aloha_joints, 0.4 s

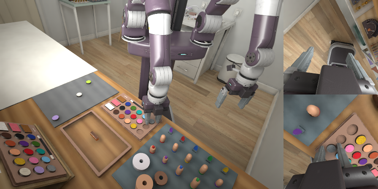R joints -13 39 30 81 0 30 1, 476 -96 762, -1 -1 -100, 20 -98 0, 35. L joints 8 27 23 102 0 28 -8, 430 238 825, 0 0 -100, 0 -100 0, 94. Torso joints 631. Base. Camera 901 -189 1265, -76 7 -65, 2 100 8
[0.131, 0.464, 0.406, 1.788, 0.000, 0.485, -0.132, 1.00, -0.221, 0.680, 0.521, 1.416, -0.007, 0.530, 0.023, 0.38, 0.631, 0.000, 0.000, 0.000]

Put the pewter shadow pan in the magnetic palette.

[0.132, 0.464, 0.406, 1.788, 0.001, 0.484, -0.132, 1.00, -0.247, 0.655, 0.519, 1.433, -0.006, 0.540, 0.049, 0.38, 0.631, 0.000, 0.000, 0.000]
